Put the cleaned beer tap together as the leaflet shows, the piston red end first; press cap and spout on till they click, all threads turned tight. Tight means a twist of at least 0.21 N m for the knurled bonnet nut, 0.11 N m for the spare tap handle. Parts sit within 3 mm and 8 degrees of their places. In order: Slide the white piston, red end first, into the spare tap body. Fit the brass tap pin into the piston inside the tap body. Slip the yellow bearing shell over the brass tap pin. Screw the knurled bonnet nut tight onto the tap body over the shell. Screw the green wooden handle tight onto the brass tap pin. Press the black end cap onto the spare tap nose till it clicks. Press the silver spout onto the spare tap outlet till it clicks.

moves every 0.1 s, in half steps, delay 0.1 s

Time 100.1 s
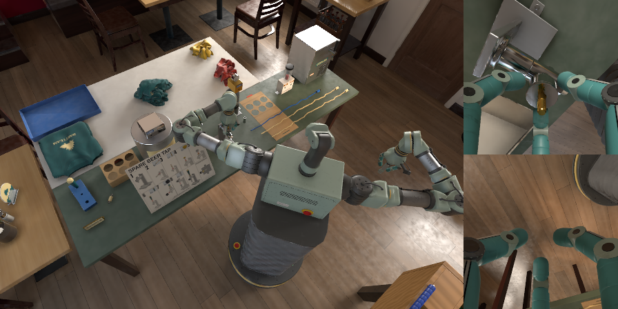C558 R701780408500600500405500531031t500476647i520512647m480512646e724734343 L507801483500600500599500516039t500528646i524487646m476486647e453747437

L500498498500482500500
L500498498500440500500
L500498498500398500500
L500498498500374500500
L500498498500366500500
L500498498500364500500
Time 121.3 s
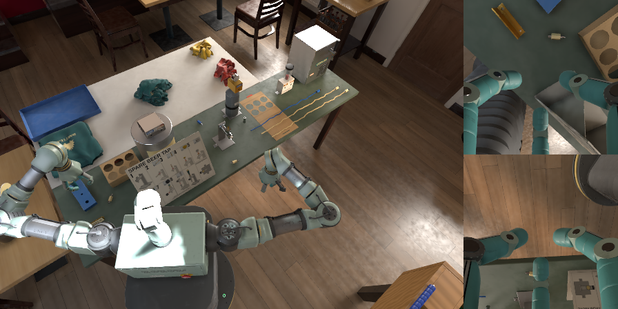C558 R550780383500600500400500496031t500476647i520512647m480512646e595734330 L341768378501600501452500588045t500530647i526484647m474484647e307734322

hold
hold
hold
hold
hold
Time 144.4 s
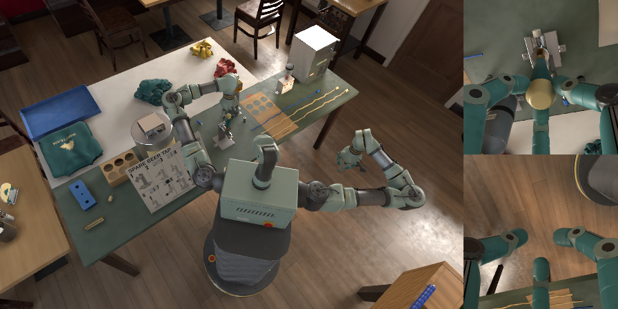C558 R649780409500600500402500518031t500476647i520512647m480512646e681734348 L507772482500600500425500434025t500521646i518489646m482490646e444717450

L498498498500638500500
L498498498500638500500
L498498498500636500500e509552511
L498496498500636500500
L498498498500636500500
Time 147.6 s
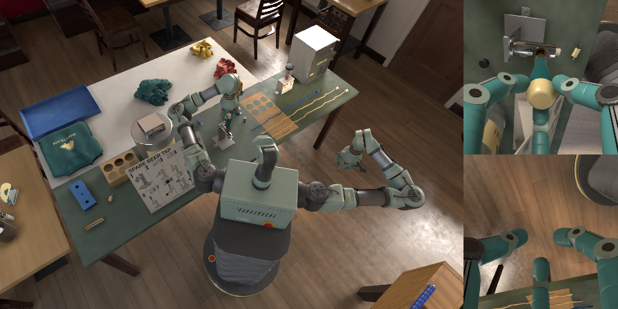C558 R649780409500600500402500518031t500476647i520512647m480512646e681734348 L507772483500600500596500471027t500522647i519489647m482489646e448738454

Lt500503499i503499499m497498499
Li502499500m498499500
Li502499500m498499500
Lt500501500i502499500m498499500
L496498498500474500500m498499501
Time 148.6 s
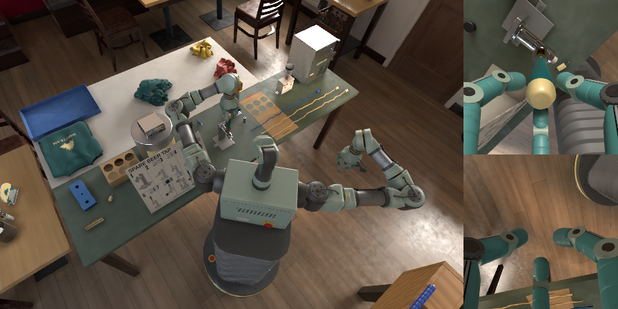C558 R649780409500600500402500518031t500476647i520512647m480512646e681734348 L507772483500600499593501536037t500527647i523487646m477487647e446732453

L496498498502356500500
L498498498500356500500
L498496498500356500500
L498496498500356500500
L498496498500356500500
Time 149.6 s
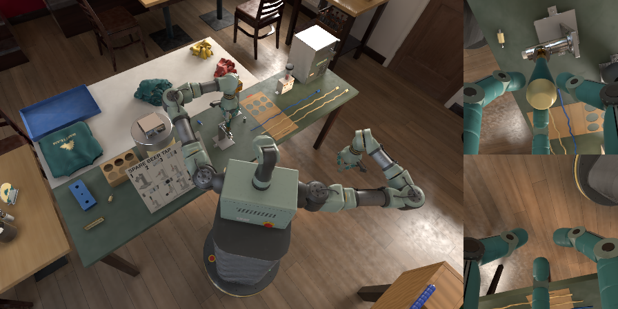C558 R649780409500600500402500518031t500476647i520512647m480512646e681734348 L507772483500600500417500556037t500527647i523487647m477487647e445711449

L498498498500356500500
L498496498500356500500
L498496498500356500500
L498496498500356500500
L498498498500356500500
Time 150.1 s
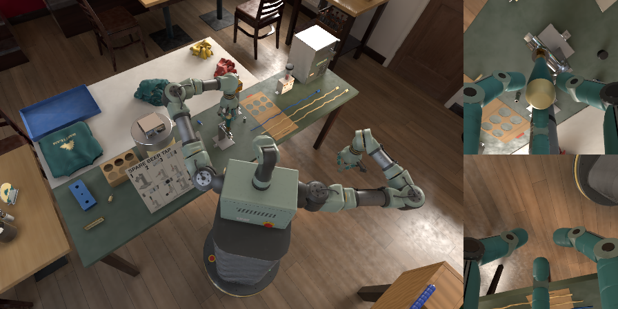C558 R649780409500600500402500518031t500476647i520512647m480512646e681734348 L507772483500600500412500452037t500527647i523487647m477487647e448701446

L498498498500356500500
L496498498500356500500
L496498498500358500500e525462491
L496498498500362500500e514482498
L498498498500362500500e506494503
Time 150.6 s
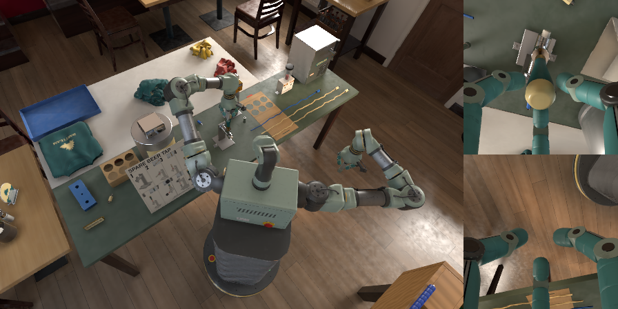C558 R649780409500600500402500518031t500476647i520512647m480512646e681734348 L507772483500600500502500400037t500527647i523487647m477487647e453690443

L496500498500364500500e506500503
L498498498500362500500e508496501
L498498498500362500500
L498496498500360500500
L496496498502372500500
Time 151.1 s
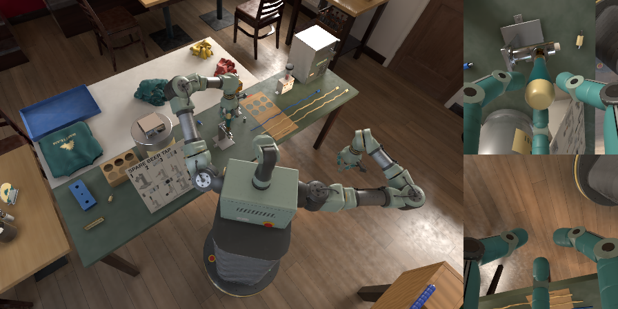C558 R649780409500600500402500518031t500476647i520512647m480512646e681734348 L507772483500600499592500460037t500527647i523487647m477487647e456686441

L498496498502414500500
hold
L496498498500490500500
hold
hold
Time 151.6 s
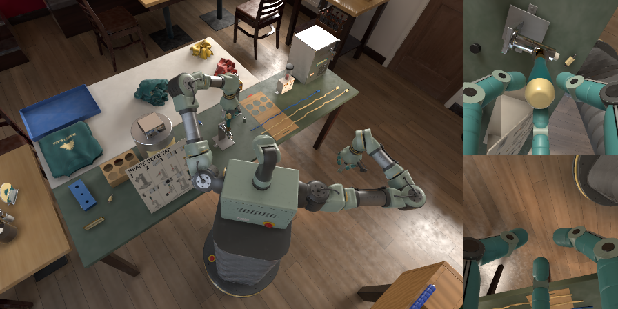C558 R649780409500600500402500518031t500476647i520512647m480512646e681734348 L507772483500600500600500497037t500527647i523487647m477487647e459682440

hold
L498498498t500498500i498501500m502501500
Lt500494500i495503500m505503500
hold
Lt500494500i495503500m505503500
Lt500499500i499501500m502501500
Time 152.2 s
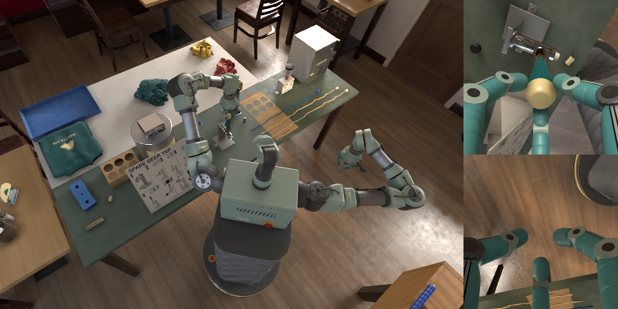C558 R649780409500600500402500518031t500476647i520512647m480512646e681734348 L507772483500600500600500497029t500522647i520489647m480489647e459682440

Lt500495498i493504497m506504497
Lt500490495i486508493m513508493
Lt500485493i481511489m519511490
Lm518510490
L498498496500534500500e474538517
L498498498500580500500e450570528
L496498498500620500500e437596537
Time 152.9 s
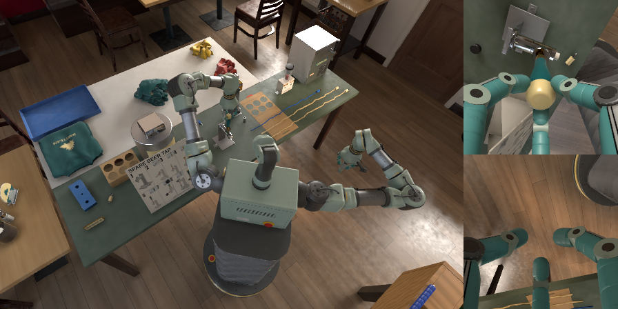C558 R649780409500600500402500518031t500476647i520512647m480512646e681734348 L507772482500600500599500487025t500520646i518490646m482490646e455687441

L494498499500636500500
L496498500500642500500
L498498500500642500500
L500498498500642498500
L498498498500642498500
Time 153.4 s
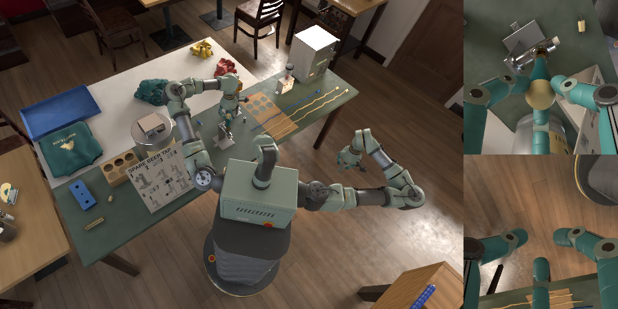C558 R649780410500600500402500518031t500476647i520512647m480512646e681734348 L507772483500600500540500408025t500520646i518490646m482490646e447701446

L498498498500642500500
L496498498500642500500
L498498498500642500500
L498498498500642500500
L498498498500642500500
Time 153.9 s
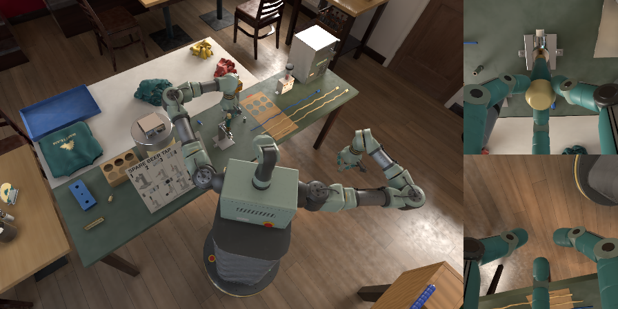C558 R649780409500600500402500518031t500476647i520512647m480512646e681734348 L507772483500600500438500421025t500520646i518490646m482490646e445712449

L498498498500640500500
L498498498500638500500
L498498498500638500500
L498498498500640500500
L498498498500642500500
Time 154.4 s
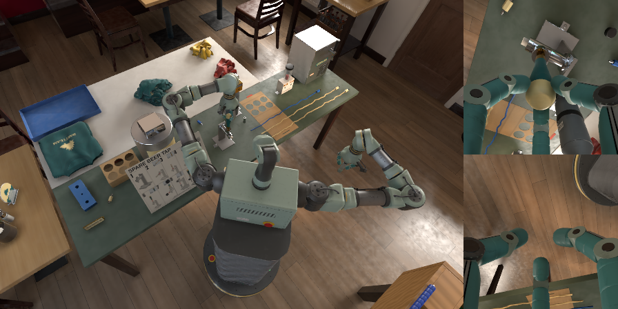C558 R649780409500600500402500518031t500476647i520512647m480512646e681734348 L507772483500600500401500515025t500520646i518490646m482490646e444721451

L498498498500644500500
L498498498500644500500
L498498498500642500500e511550509
L498498498500642500500
L498498498500640500500
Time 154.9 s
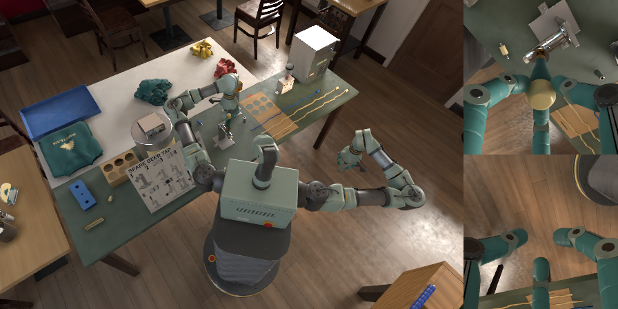C558 R649780409500600500402500518031t500476647i520512647m480512646e681734348 L507772483500600500457500590025t500520646i518490646m482490646e445729452

L496498498500638500500
L496498498500636500500
L498498498500636500500e508524503
L498498498500636500500e506506503
L498498498500636500500i484511491m518508490e506500503
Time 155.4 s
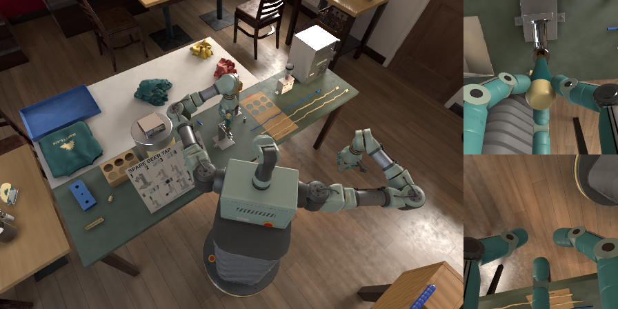C558 R649780410500600500402500518031t500476647i520512647m480512646e681734348 L507772483500600500564500577025t500520646i518490646m482490646e447737454

L496498498500636500500e506502503
L496498498500636500500
L498498498500622500500
L498498498500582500500
hold
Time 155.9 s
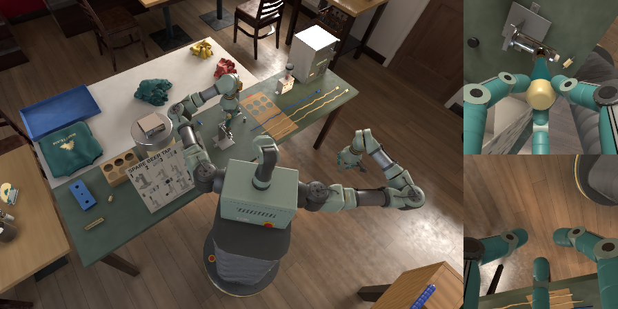C558 R649780409500600500402500518031t500476647i520512647m480512646e681734348 L507772483500600500600500497025t500520646i518490646m482490646e448739454

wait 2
Lt500487494i484509492m516508492
Lt500494498i493504497m507504497
Lt500501500i501500500m499500500
Lt500502500i501499500m499499500
Lt500503500i502499500m498499500
Lt500504500i503498500m497498500
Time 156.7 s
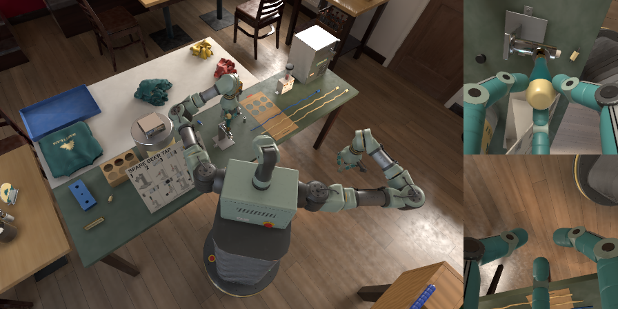C558 R649780409500600500402500518031t500476647i520512647m480512646e681734348 L507772483500600500598500480029t500522647i520489647m480489647e449740454

hold
Lt500503500i503499500
Li502499500
hold
Lm499500500
L498498498500466500500e490476497
L498498498500420500500
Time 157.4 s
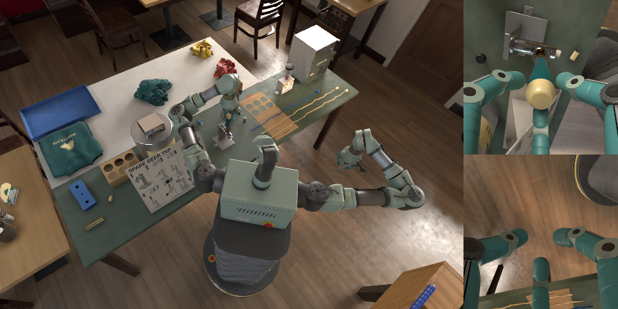C558 R649780409500600500402500518031t500476647i520512647m480512646e681734348 L507772483500600500598500480037t500527647i524487647m477487647e449740454

L496496498500380498500
L496498498500362498500
L498498498500358500500
L498498498500358500500
L498498498500358500500
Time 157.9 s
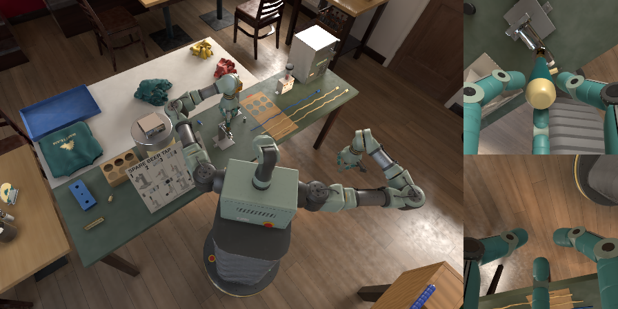C558 R649780409500600500402500518031t500476647i520512647m480512646e681734348 L507772483500600500582500557038t500527647i524487647m477487647e445730453

L496498498500358500500
L498496498500358500500
L498496498500358500500
L498496498500360500500e504470497
L498498498500362500500
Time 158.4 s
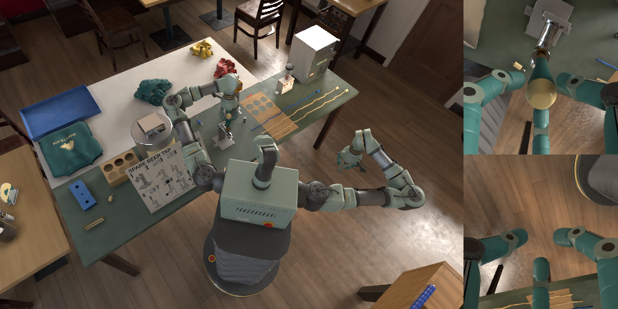C558 R649780409500600500402500518031t500476647i520512647m480512646e681734348 L507772483500600500479500598038t500527647i524487647m477487647e444718450

L498498498500362500500
L496498498500360500500
L496496498500360500500
L498496498500358500500
L498498498500358500500
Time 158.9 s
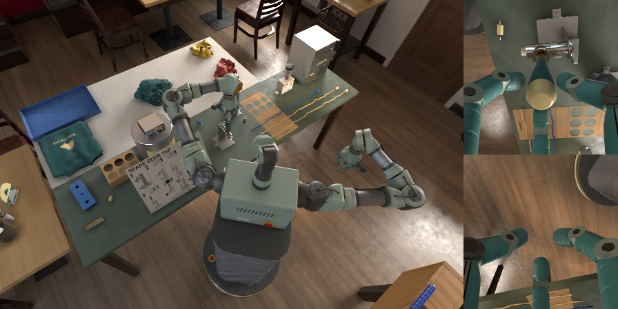C558 R649780409500600500402500518031t500476647i520512647m480512646e681734348 L507772483500600500408500540038t500527647i524487647m477487647e445711449

L498498498500358500500
L498498498500358500500
L498498498500358500500
L496498498500358500500
L496496498500358500500
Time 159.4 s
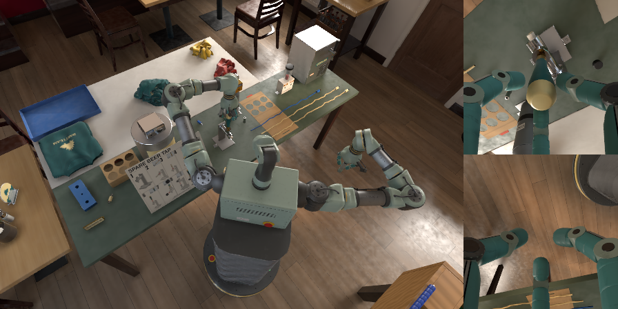C558 R649780409500600500402500518031t500476647i520512647m480512646e681734348 L507772482500600500429500430038t500527647i524487647m477487647e448699446

L496496498500360500500
L498496498500360500500
L498498500500362500500e525468493
L498498500500364500500e512488497
L496498500500366500500e504500502
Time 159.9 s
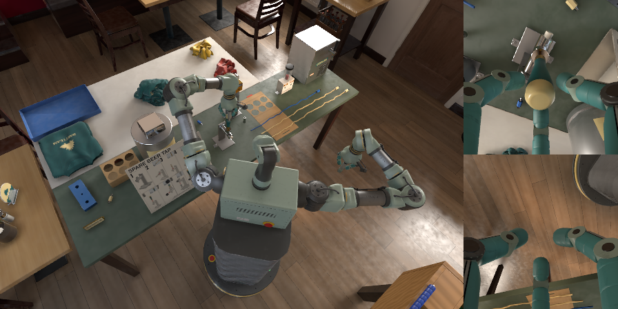C558 R649780409500600500402500518031t500476647i520512647m480512646e681734348 L507772482500600500516500401038t500527647i524487647m477487647e453691443

L496498498500366500500e506498501
L496498498500364500500
L498498498500360500500
L498498498500376500500
L498496498502420500500
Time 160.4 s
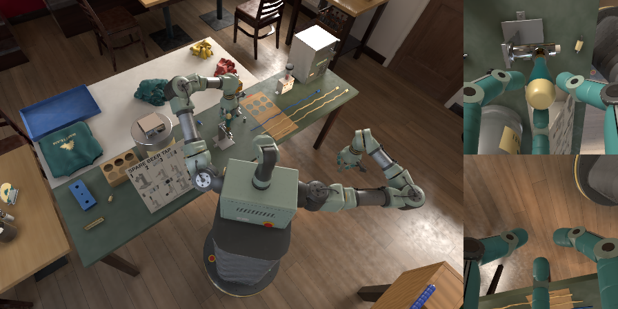C558 R649780410500600500402500518031t500476647i520512647m480512646e681734348 L507772483500600499593500462038t500527647i524487647m477487647e455687442

L498496498502464500500
hold
hold
hold
Lt500495500i495502500m505502500
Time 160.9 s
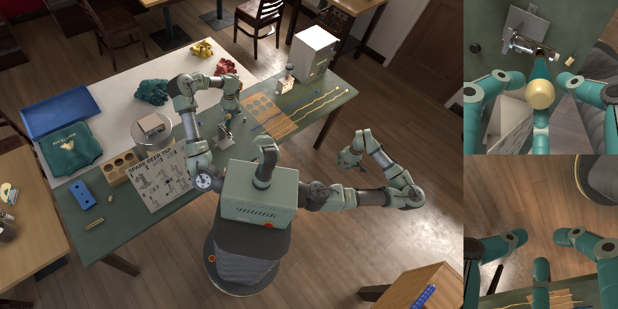C558 R649780409500600500402500518031t500476647i520512647m480512646e681734348 L507772483500600500600500497038t500527647i524487647m477487647e458683440

hold
Lt500495500i495503500m505502500
Lt500495500i495503500m505503500
Lt500499500i499501500m501501500
Lt500495498i493504497m507504497
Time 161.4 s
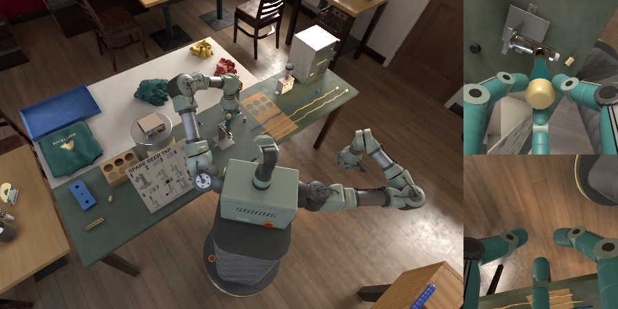C558 R649780409500600500402500518031t500476647i520512647m480512646e681734348 L507772483500600500600500497028t500522647i520489648m481489647e458683440

Lt500490495i486508492m513508493
Lt500485493i481511489m518511489
L498498498500518500500m518510490e487522510
L498498496500560500500t500487494e463556524
L496498498500602500500e448578530
L494498499500628500500
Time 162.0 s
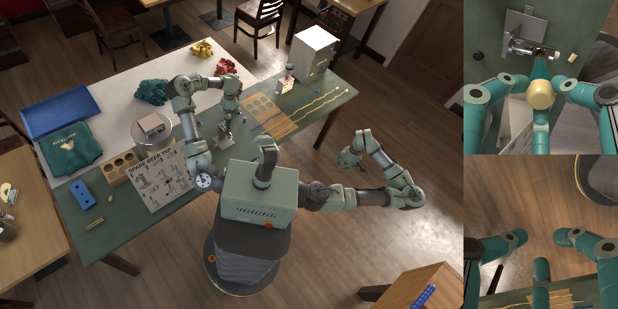C558 R649780409500600500402500518031t500476647i520512647m480512646e681734348 L507772482500600500595500468025t500520646i518489646m482490646e453690443

L496498500500636500500
L498498498500638500500
L498498498500638500500
L498498498500638500500
L498498498500638500500
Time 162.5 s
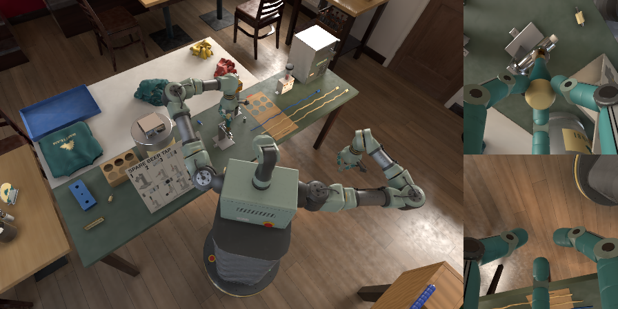C558 R649780409500600500402500518031t500476647i520512647m480512646e681734348 L507772483500600500531500405025t500520646i518489646m482490646e448700446

L498498498500638500500
L496498498500640500500
L498498498500640500500
L498498498500638500500
L498498498500638500500
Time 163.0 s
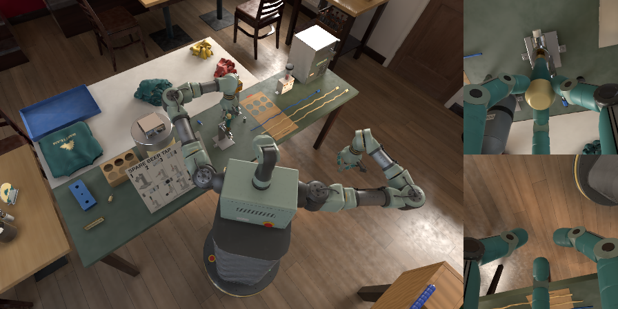C558 R649780409500600500402500518031t500476647i520512647m480512646e681734348 L507772483500600500426500433025t500520646i518489646m482490646e445712449

L498498498500638500500
L498498498500638500500
L498498498500638500500i483511491m518508491
L498498498500638500500
L498498498500640500500
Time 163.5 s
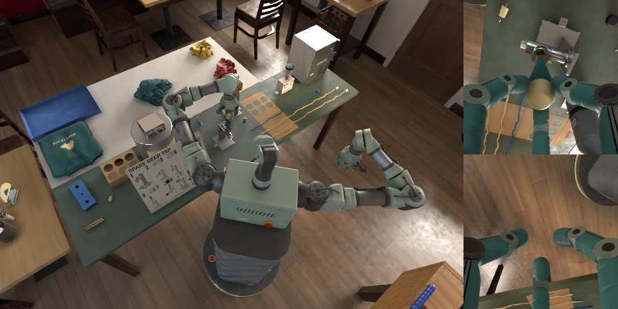C558 R649780409500600500402500518031t500476647i520512647m480512646e681734348 L507772483500600500405500530025t500520646i518490646m482490646e444721451

L498498498500640500500
L498498498500640500500
L498498498500638500500
L498498498500638500500
L498498498500638500500
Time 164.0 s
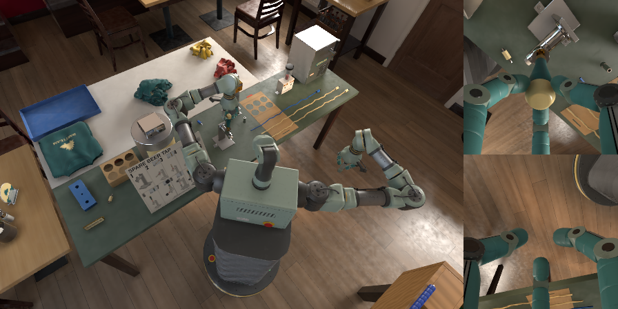C558 R649780409500600500402500518031t500476647i520512647m480512646e681734348 L507772483500600500469500595025t500520646i518490646m482490646e445729452

L496498498500638500500e509528505
L496498498500638500500e506516503
L496498498500638500500e506508503
L498498498500638500500e502504500
L498498498500640500500e506504503
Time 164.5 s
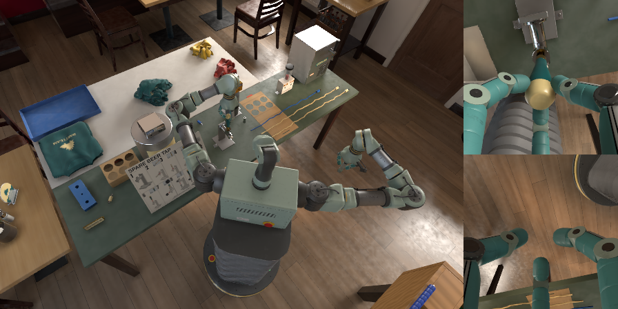C558 R649780409500600500402500518031t500476647i520512647m480512646e681734348 L507772483500600500567500575025t500520646i518490646m482490646e446734453

L498498498500640500500
L498498498500622500500
L498498498500578498500
hold
hold
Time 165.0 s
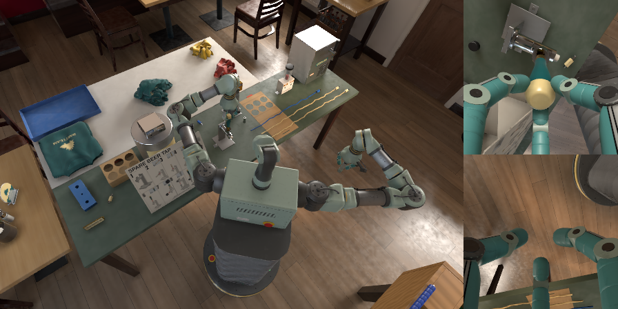C558 R649780410500600500402500518031t500476647i520512647m480512646e681734348 L507773483500600500600500498025t500520646i518490646m482490646e447738454

L496498498500502500500
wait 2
Lt500492497i489507495m511505495
Lt500499499i498501499m502501499
Lt500501500i501499500m499499500
Lt500502500i502499500m498499500
Lt500503500i503499500m497498500
Lt500504500i503498500m497498500
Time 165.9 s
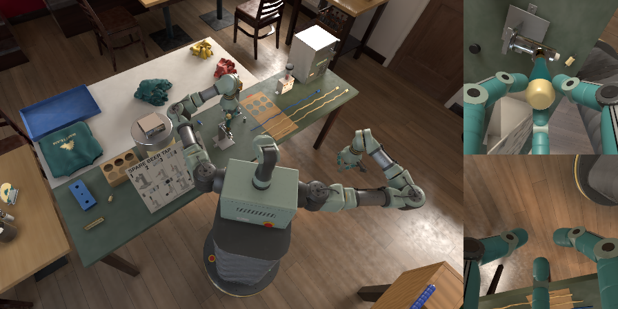C558 R649780409500600500402500518031t500476647i520512647m480512646e681734348 L507773483500600500600500497031t500523646i521488647m480488646e447738454

hold
Lt500502500m498499500
L498498498500482500500t500501500
L498498498500436500500t500501500
L496496498500392500500
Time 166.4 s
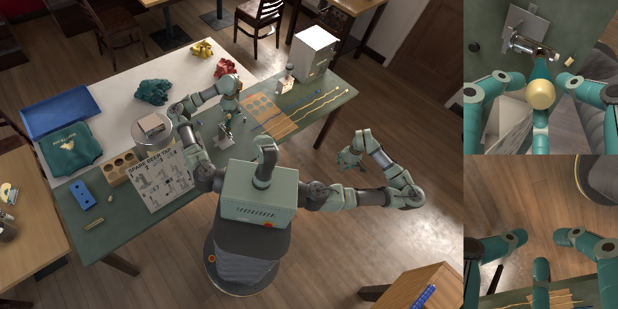C558 R649780409500600500402500518031t500476647i520512647m480512646e681734348 L507773483500600500600500509037t500526646i523487647m477487647e447736453

L496496498500366500500
L496496498500358500500
L498498498500356500500
L498498498500356500500
L498498498500356500500
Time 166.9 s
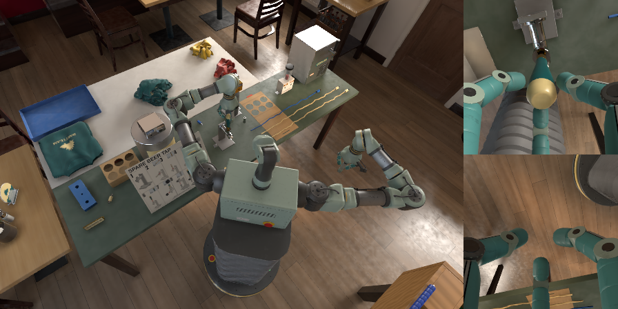C558 R649780409500600500402500518031t500476647i520512647m480512646e681734348 L507773482500600500542500591037t500527646i523486647m477487647e445725452

L498498498500356500500
L498498500500356500500
L498496500500356500500
L498496498500356500500
L496496498500356500500
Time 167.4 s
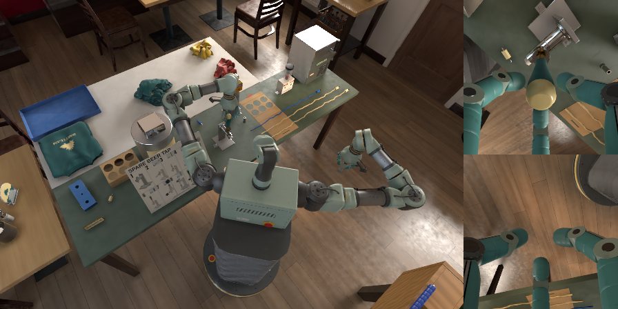C558 R649780409500600500402500518031t500476647i520512647m480512646e681734348 L507773483500600500439500579037t500527646i523486647m477487647e444715450

L496498498500356500500
L498498498500356500500
L498498498500356500500
L498498498500356500500
L498498498500356500500
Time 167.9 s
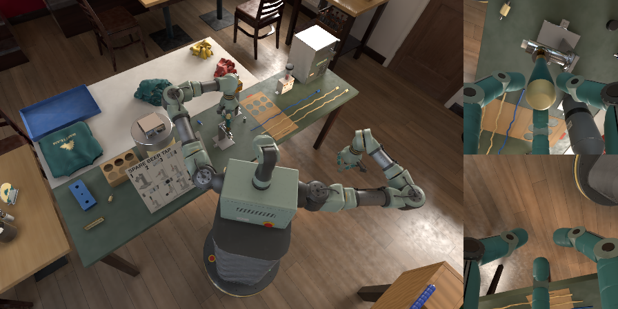C558 R649780409500600500402500518031t500476647i520512647m480512646e681734348 L507773483500600500402500482037t500527646i523486647m477487647e446705447

L498498498500356500500
L496496498500356500500
L496496498500356500500
L498496498500356500500
L498498498500374500500
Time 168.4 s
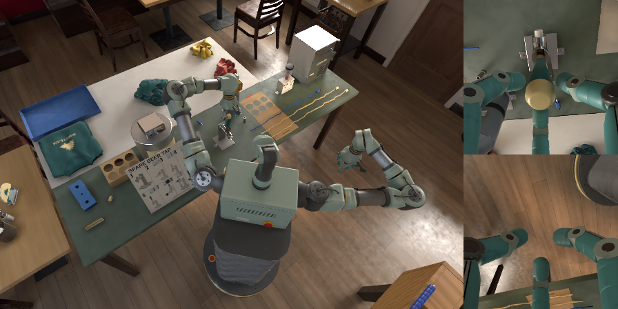C558 R649780409500600500402500518031t500476647i520512647m480512646e681734348 L507773483500600500460500408037t500527646i523486647m477487647e449696445

L498498498500418500500
hold
L496498498
hold
hold
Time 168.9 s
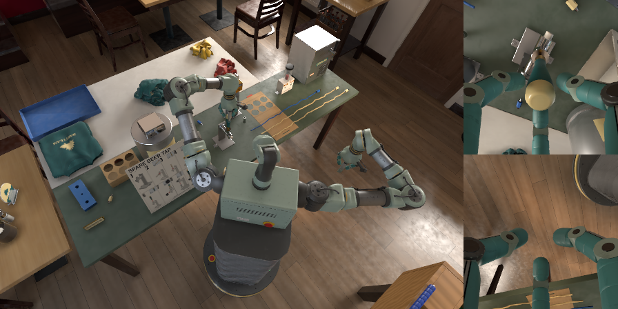C558 R649780409500600500402500518031t500476647i520512647m480512646e681734348 L507773482500600500506500400037t500527646i523486647m477487647e453691443

Lt500495500i495503500m504502500
hold
Lm504502500
Lt500495500i495503500m504503500
Lt500499500i499501499m500501500
Lt500496498i493504496m506504497
